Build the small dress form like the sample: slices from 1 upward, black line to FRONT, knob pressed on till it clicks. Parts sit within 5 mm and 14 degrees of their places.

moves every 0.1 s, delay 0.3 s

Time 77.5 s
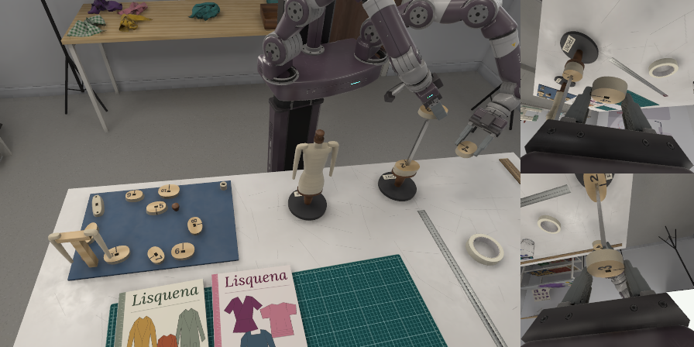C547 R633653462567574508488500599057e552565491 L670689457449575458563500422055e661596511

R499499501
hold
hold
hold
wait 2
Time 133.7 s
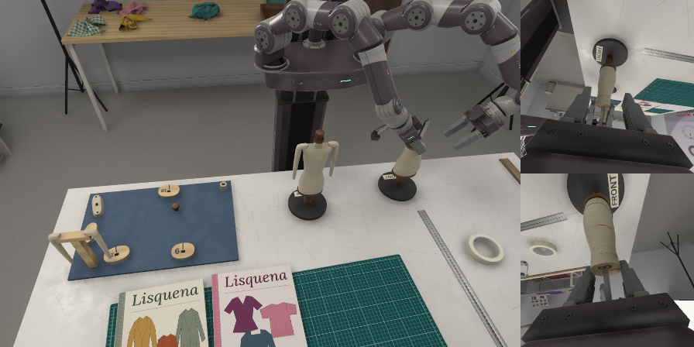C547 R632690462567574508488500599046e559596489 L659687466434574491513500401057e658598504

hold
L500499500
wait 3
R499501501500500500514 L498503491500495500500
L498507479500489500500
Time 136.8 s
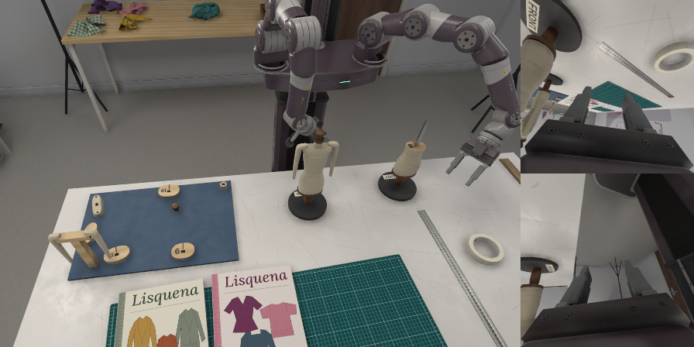C547 R559714499554574540440500580060e527602478 L658699434449575457564500423057e654608495

hold
R499500500
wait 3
B501498498
B502491493
B505482486
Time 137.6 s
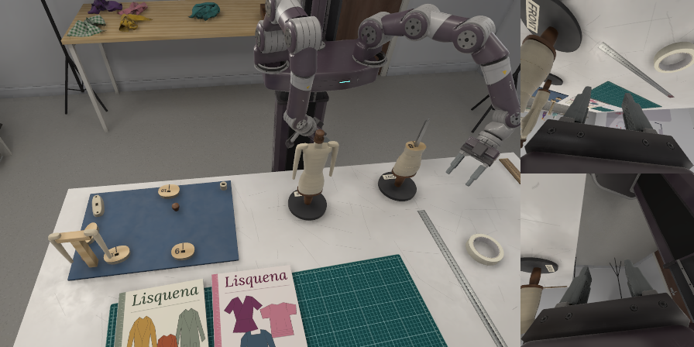C547 R560714499554574540440500580060e527602478 L658699434449575458564500423057e654608495

B508472478
B510462471
B511453464
B513446458
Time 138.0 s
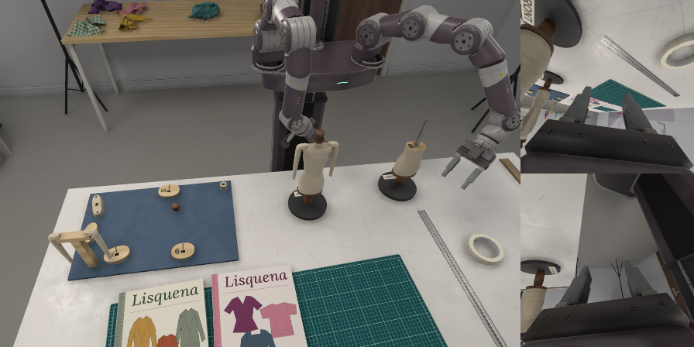C547 R554714497555575538442500582060e522602477 L651699429447574459562500421057e649608492

B515441454
B516435450
B516432447
B516430445
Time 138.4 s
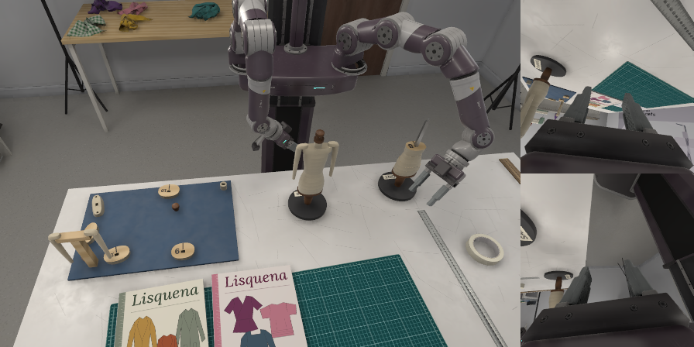C547 R527714490559574532452500588060e496602473 L616699412443575465553500415057e625608476

B516430445
B516431446
B515434448
B515438451
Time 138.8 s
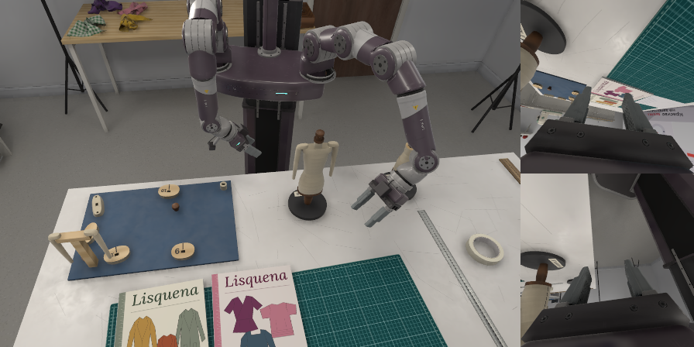C547 R489714485563574523466500594060e457602473 L566699394439575474539500408057e585608456

B514443456
B512450461
B510458467
R502499502 B509467474
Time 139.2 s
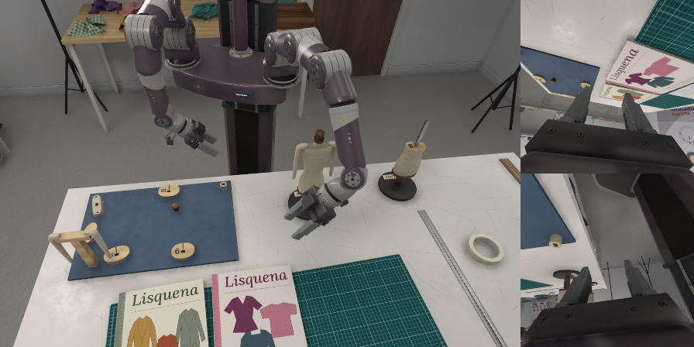C547 R453714486566574513480500598060e419602480 L515699385436575483525500403057e543608444

B507476481
B504486489
hold
hold
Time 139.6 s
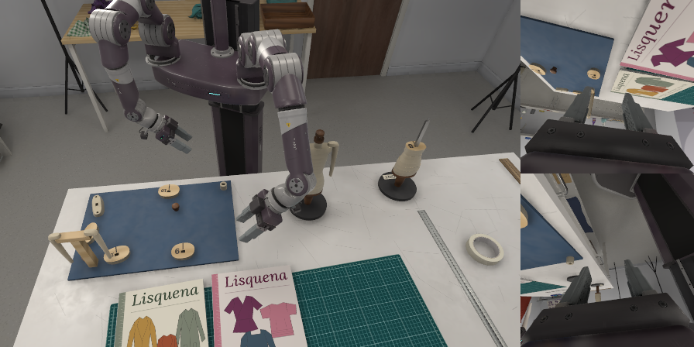C547 R431714489567574507489500599060e394602487 L484699383435575489517500401057e514608439

hold
hold
hold
hold
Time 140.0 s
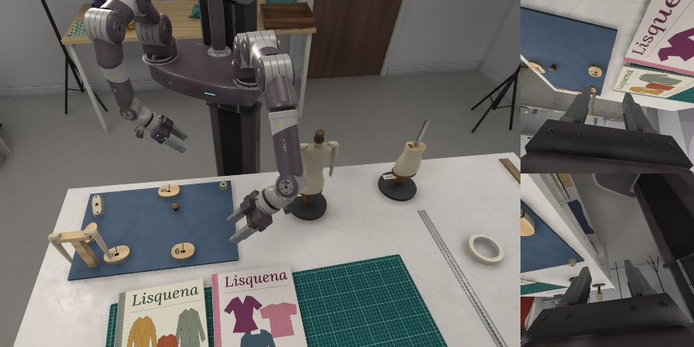C547 R428714490567574507490500599060e390602488 L480699383434575490515500401057e508608438

hold
hold
hold
R496503493500500500514 L491506503500500500515
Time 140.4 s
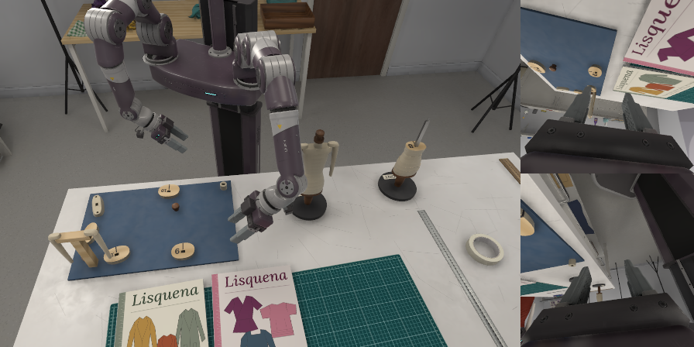C547 R428714489567574507490500599060e390602488 L480699383434575490515500401057e508608438

R491507482 L480514504
R485512468 L466524506
R480515458 L456530507
R477518452 L451535509
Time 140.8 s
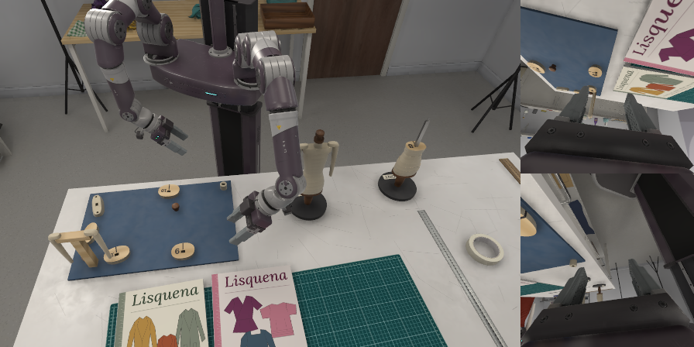C547 R428715487567574507490500599074e389603488 L478701383434574490515500401072e507609438

R477519450 L450537510500500501500
R478518452 L451536511
R480516456 L455533511
R484513466 L465525508
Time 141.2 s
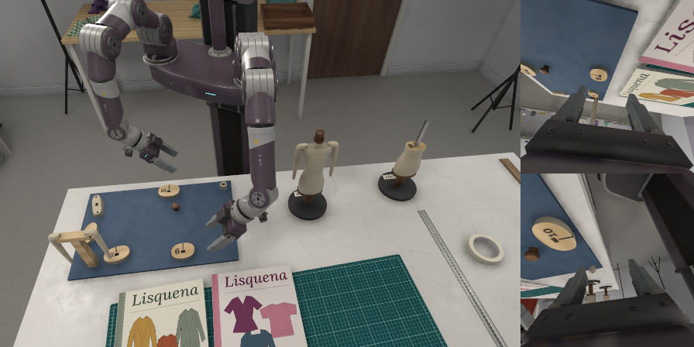C547 R420722469567574507489500599074e385610482 L460714386434575490515501401072e498616435

R490510478 L477517506499499499500
R495505489499501501500 L489508504
L496502502
hold
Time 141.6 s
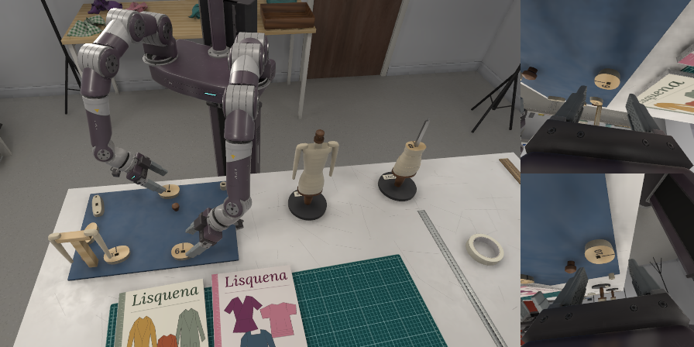C547 R412729453567574508489499599074e382622477 L443727389434574491515501401072e486627434

hold
hold
hold
hold
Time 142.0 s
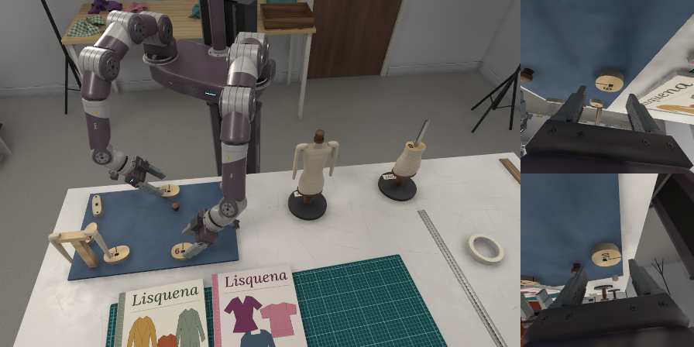C547 R412730451566575507490500599074e382624476 L442729389434575490516500401072e484628434

R501499501
hold
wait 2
R507506502 L493507500
R514514504500500499500 L487516499
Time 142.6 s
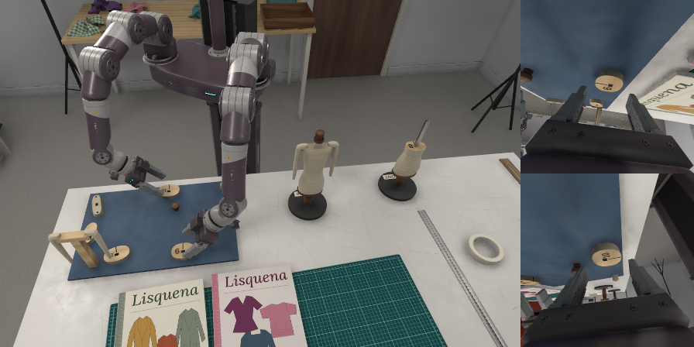C547 R412730451566575507490500600074e382624476 L442729389434574490516500401072e484628434

R517519504 L485521499
R515519503 L487518499
R509512502 L492511500499500500500
R503503502500500500460 L497503501499500500460
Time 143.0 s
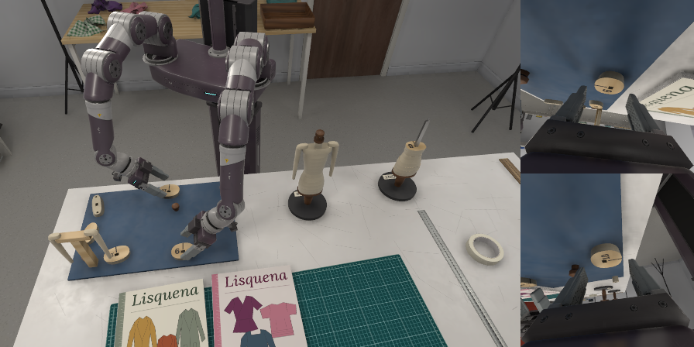C547 R415732451567574507490500600074e383627476 L439732389434575490516500401072e482632434

R500499501500500500460 L499498501499500500460
R500499501500500500460 L499498501500500500460
R500499501500500500490 L500499501500500500490
R500497501500501500490 L500497501500500500490
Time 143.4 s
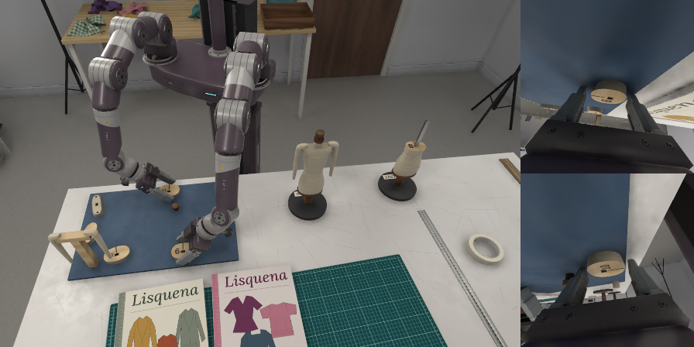C547 R419738452567574507490500599057e386631475 L436737388434574490515500401070e480638435

R500488501500501500490 L500487501500500500490
R499477501 L500474502499501500500
R499461500500502500500 L501458504500505501500
R498448498501505500500 L503444507500510501500
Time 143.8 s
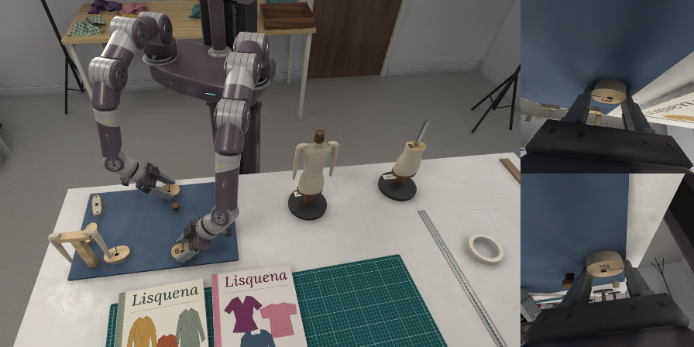C547 R419738452567574507490499600056e386631475 L436737388434574490515500401054e480638435

R496440494502509500500 L505435511501515501500
R495438492503512500500 L508432514501519501500
R494436490502514500500 L509432516501521502500
R493436489502515500500 L510432517501521501500
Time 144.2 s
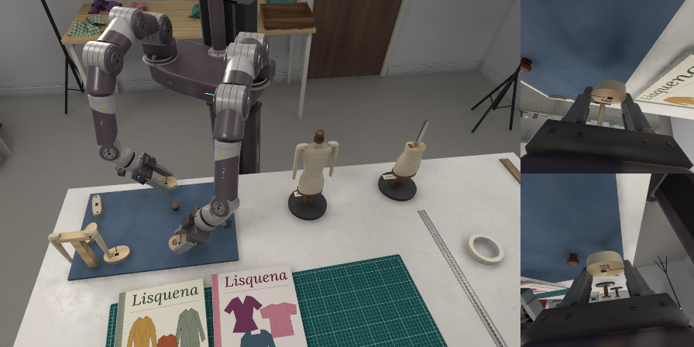C547 R418723451567574504495499600056e386617477 L436722389433574493509499400053e481624435

R493435489501515500500 L511432518501521500500
R493435490501515500500 L511432518501521500500
R493435491500515500500 L512433518501521500500
R493436491499515500500 L512434518501520500500
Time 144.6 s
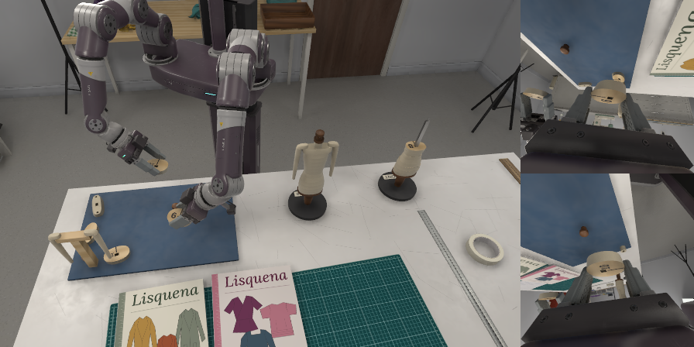C547 R416698446566575493514497599056e387594485 L440694394432573511483499402054e484604438

R493435491499516500500 L512436517500519499500
R492435492499516500500 L511441517500517499500
R493439493498516499500 L509454514500514499500
R494445494498514499500 L506468510500510500500
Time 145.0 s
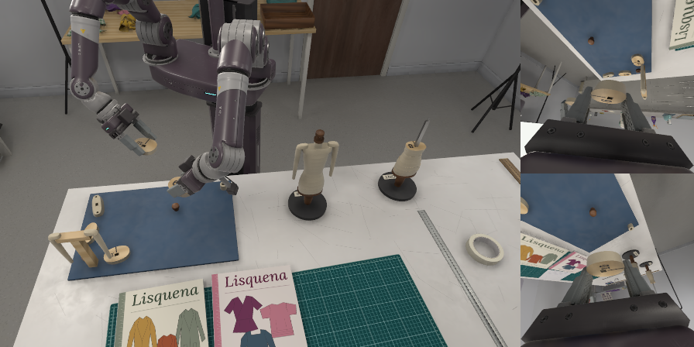C547 R413672442562576479536497593056e389575498 L444667401439573530456500410054e485590443

R495457495498511500500 L503484506
R496470496498508500500 L501494502
R498485498
hold
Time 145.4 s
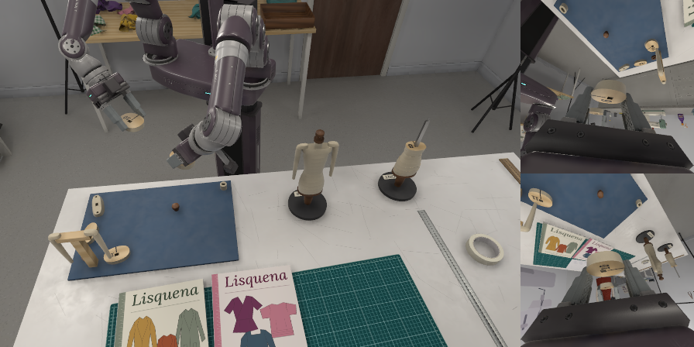C547 R410647439555575464556499583056e394562513 L448648406446574540439499420054e485583448

hold
hold
hold
R500499502
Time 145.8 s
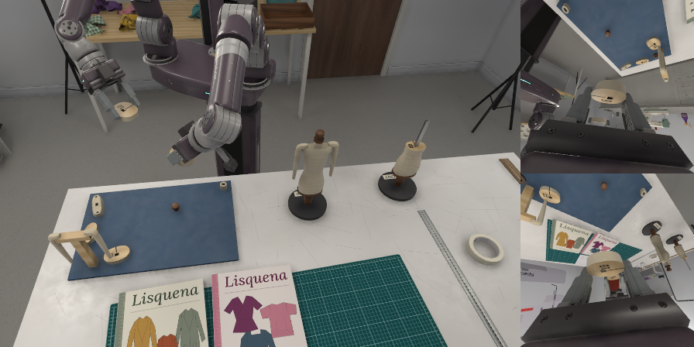C547 R409639437553574459562500579056e395559518 L448647406447574541438499421054e485583448

R500499502 L500499502
R500499502 L500499502
hold
R500499502
L500499502
hold
B500502502
B498508509
B495518520
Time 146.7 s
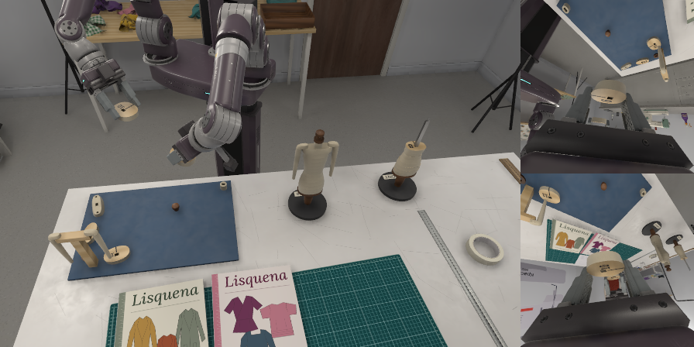C547 R409639437553574459562500579056e395559518 L448647407447574541438500421054e485583448

B493528532
B490537542
B488545551
B485553559
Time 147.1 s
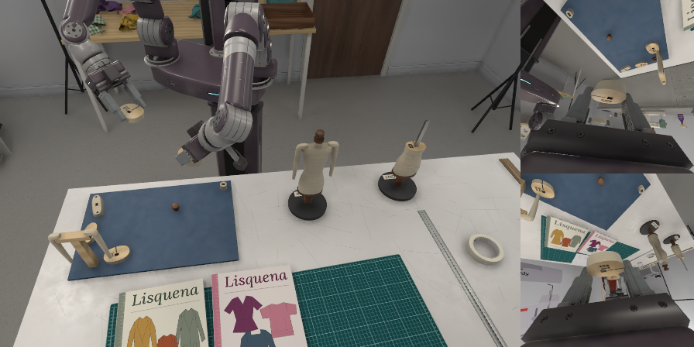C547 R416639435555574461559500581056e399559516 L456647406446574539441500419054e491582448

B483558566
B481562570
B481565574
B480568578
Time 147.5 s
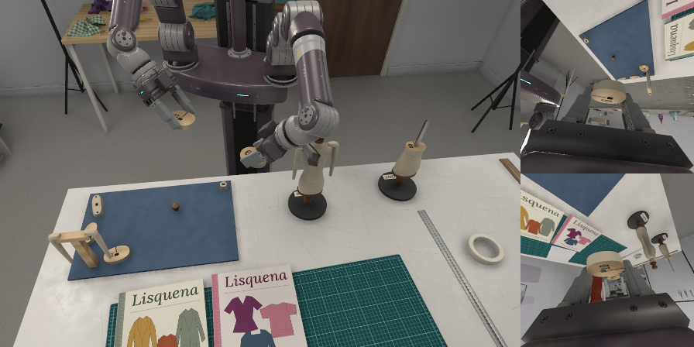C547 R455639429560574470545500589056e422559507 L499647406440574530455500411054e523582453

B479568578
B479567577
B480565574
B482561570
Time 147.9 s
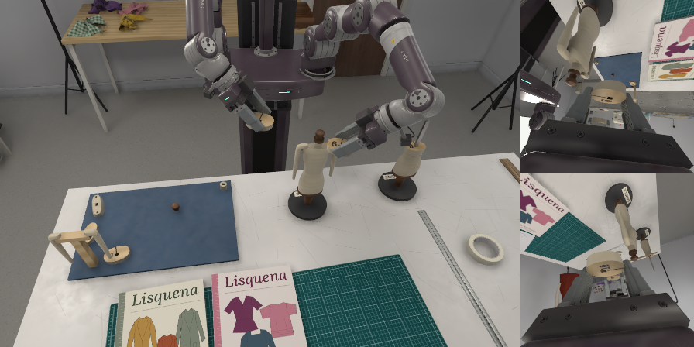C547 R508639430565574483525500597056e459559499 L557647417435574517475500403054e569582467

B484555563
B486550557
B488543549
B491535540
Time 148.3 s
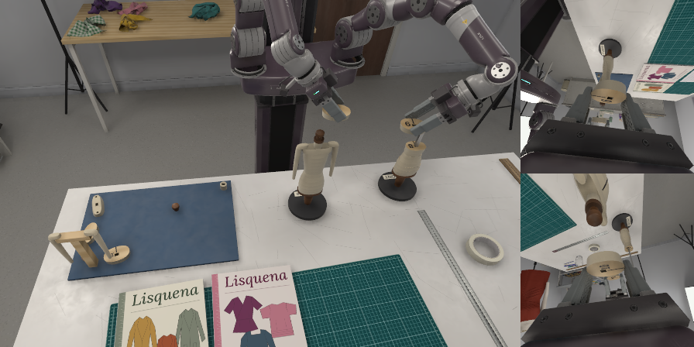C547 R559639442567575497504500600056e496559499 L609647440432574502496499400054e610582492

B493525529
B496516518
hold
hold
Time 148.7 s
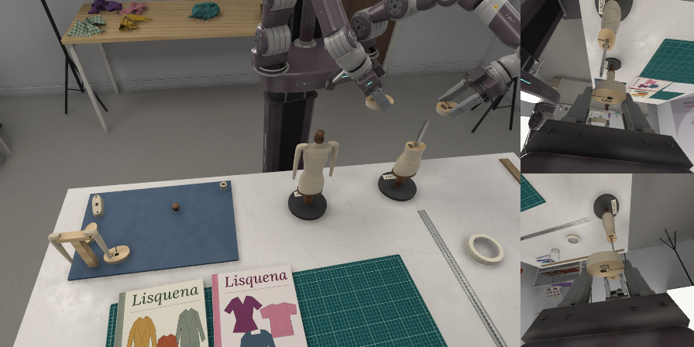C547 R589639455566574506491500600056e521559503 L639647459433574493509499400054e635582513

hold
hold
L502499503500500500500
hold
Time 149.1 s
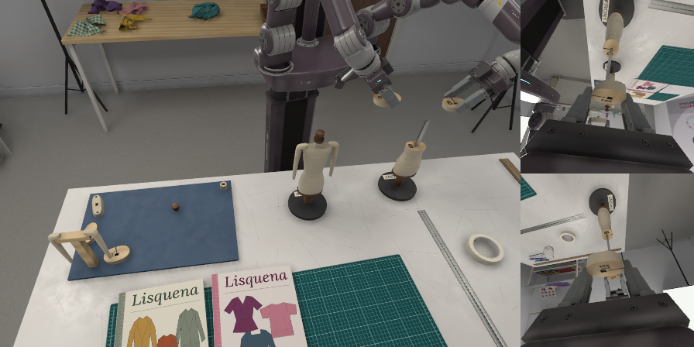C547 R592639457567574507489500599056e527559505 L642647462433574492511500401054e640582518

hold
hold
hold
L490502500
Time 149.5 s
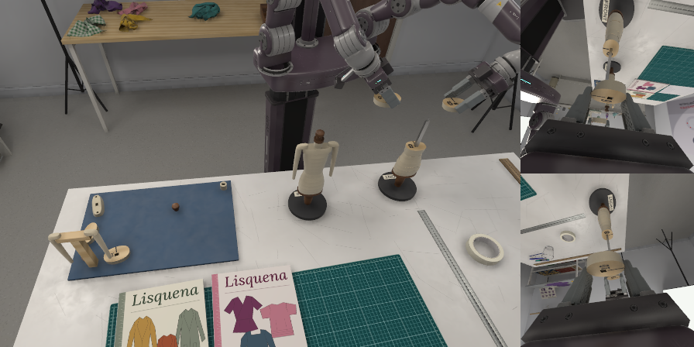C547 R593639457567574507489500599056e527559505 L643647463433574492511500401054e640583518

L481505500
L471508500500499500500
L466510501
L470509501500499499500
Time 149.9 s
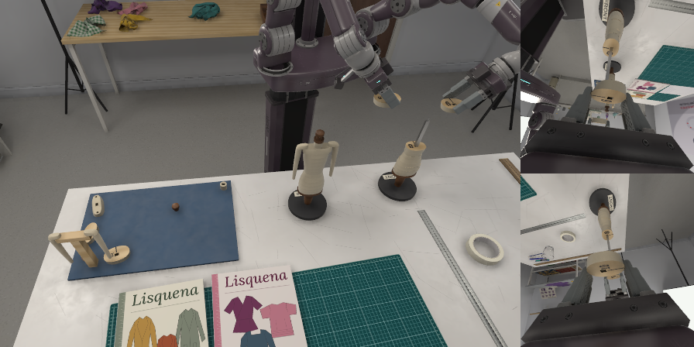C547 R593639457567574507489500599056e527559505 L640648462433574492511500401054e640582518

L478508500
L488506500
L496503501
L500501501
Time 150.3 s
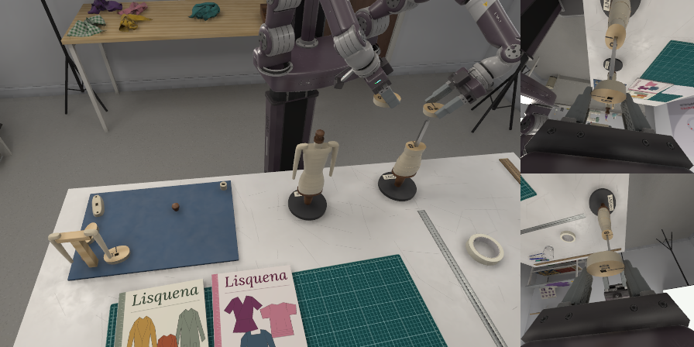C547 R593639457567574507489500599056e527559505 L628652462434574492512500401054e634578518

hold
hold
hold
L500500502501499500500
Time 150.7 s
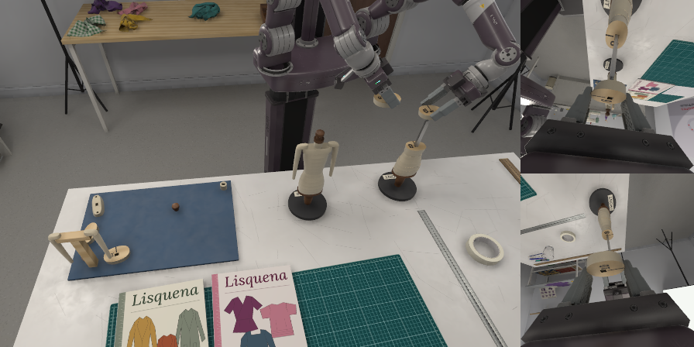C547 R593639457567574507489500599056e527559505 L627653462434574492512500401054e632578517

L501503503
L501506503
L500508502
L499508501
L499509501
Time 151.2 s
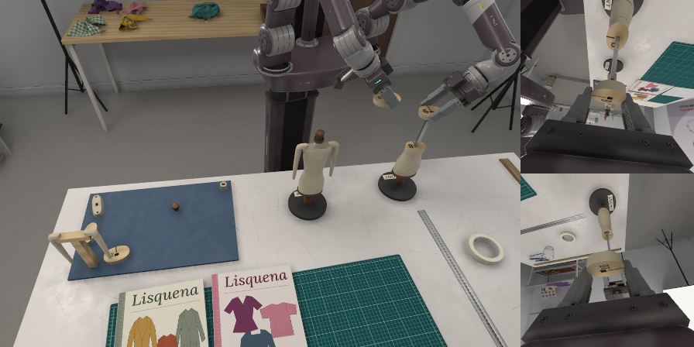C547 R593639457567574507489500599056e527559505 L627654462434574492513501401054e633578517

L499510501
L499513501
L499522501
L499531501
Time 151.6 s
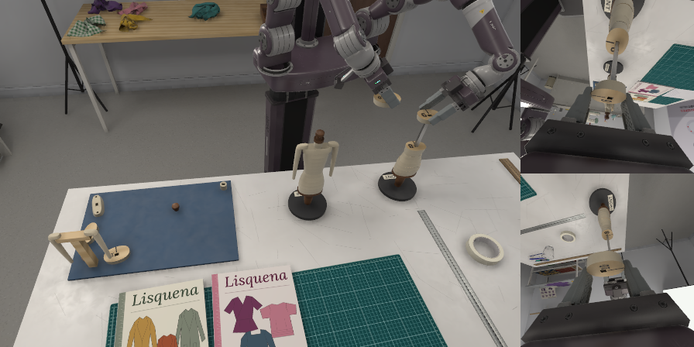C547 R593639457567574507489500599056e527559505 L627658462434574492513501401054e633580516

L499538501
L500539501
L500537501
L499531502
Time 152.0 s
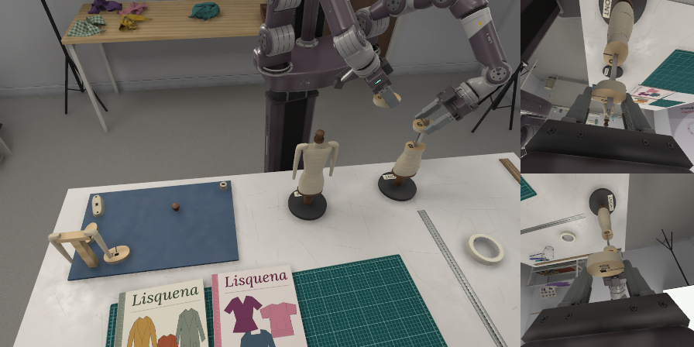C547 R593639457567574507489500599056e527559505 L627669462433574492513501401054e635584514

L499521502
L499512502
L499505501
hold
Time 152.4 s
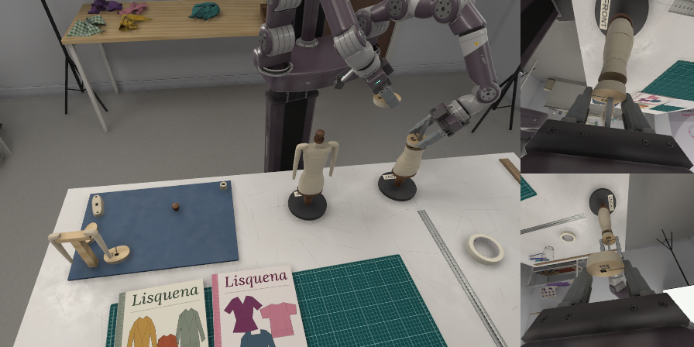C547 R593639457567574507489500599056e527559505 L627684462433574492513501401054e638593510

hold
hold
hold
hold
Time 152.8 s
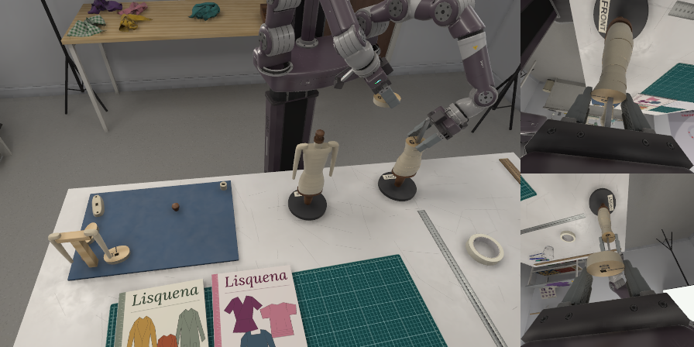C547 R593639457567574507489500599056e527559505 L627686462434574492513500401054e638595509

L499500501500500500514
hold
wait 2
L503495502
L511490503
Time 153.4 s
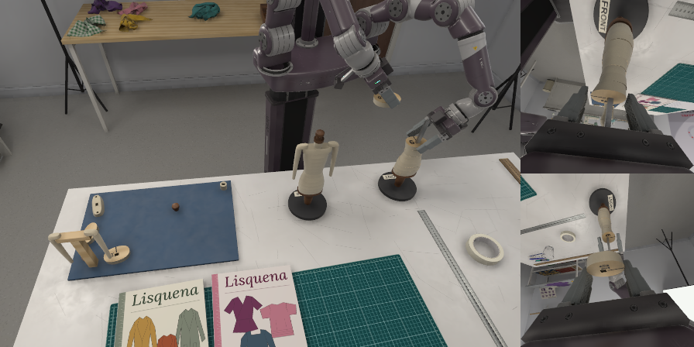C547 R593639457567574507489500599056e527559505 L627686462434574492513501401068e639595509

R504500502 L521483504
R513503504 L529476504
R527507506500499500500 L533466504
R540511507 L533457503500500501500
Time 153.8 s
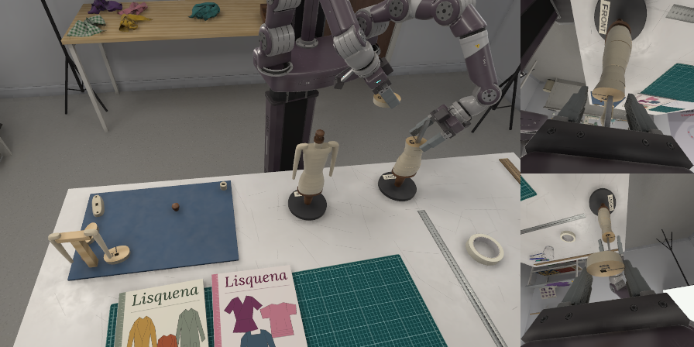C547 R593639457567574507489500599056e527559505 L630684463434574492513501401068e639595510

R549513509 L531450503
R554515510500500499500 L530447504501501501500
R554516511 L529446504
R549516510 L526450505500500500500
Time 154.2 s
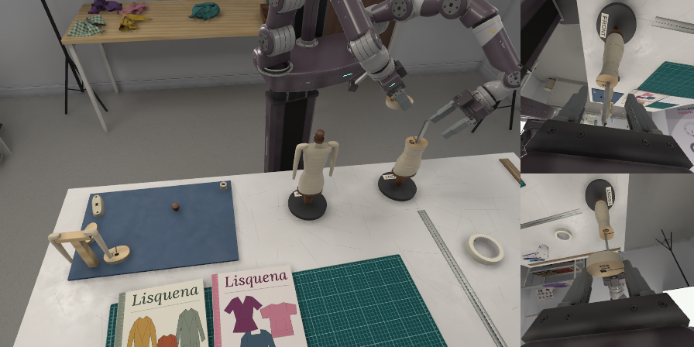C547 R606643459566575508488500599056e532561502 L644669464433574491513500401068e644592514

R540514508 L521458505
R527512505 L514469504
R514509503 L506481503500500500500
R504506501 L500491501
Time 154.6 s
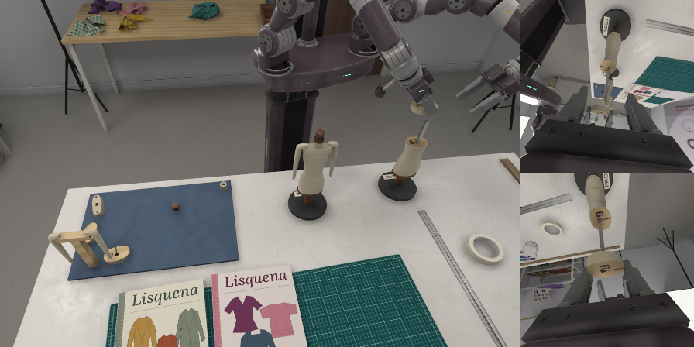C547 R627650463566575508488500599056e545568499 L656648466434574492513501401068e648589518

hold
R498500501
R499499501
hold
